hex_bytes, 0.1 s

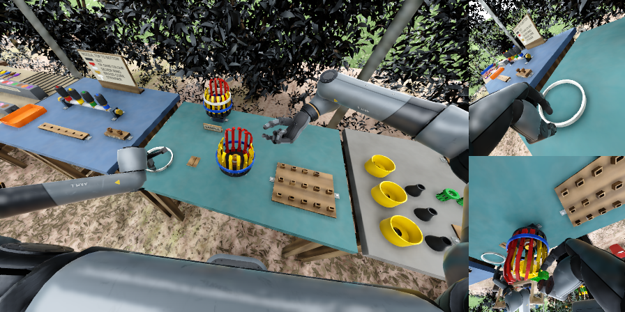R 117 387 404, -99 0 -12, 5 91 -41, 8, tips 17 29 124, 25 63 125, 6 44 75, -13 40 66. L -361 569 383, 1 100 7, 66 4 -75, 7, tips 17 -30 124, 25 -63 125, 6 -44 75, -13 -40 67. Base. Camera 620, 0 79 61, 100 0 0

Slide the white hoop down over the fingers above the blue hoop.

8057CB8098057F580DEA58008008008008008008008008008008008007F48048457FD7E27D6EC5800800800800800800800800800800800800800800800
